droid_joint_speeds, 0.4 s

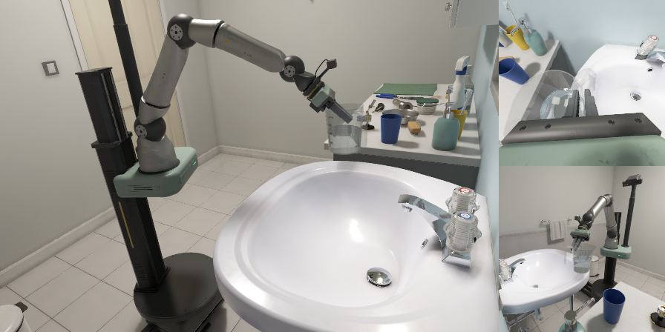R joints 12 28 4 90 -1 15 -3, 744 -109 1037, 73 -9 -68, -11 -99 1, 10. Torso joints 455. Base. Camera 625 -1073 1319, -18 90 -40, 98 16 -10

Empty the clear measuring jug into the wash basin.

[0.35, 0.00, 0.01, 0.00, 0.06, -0.05, -0.13, 1.00, 0.000, 0.000, 0.000, 0.000]
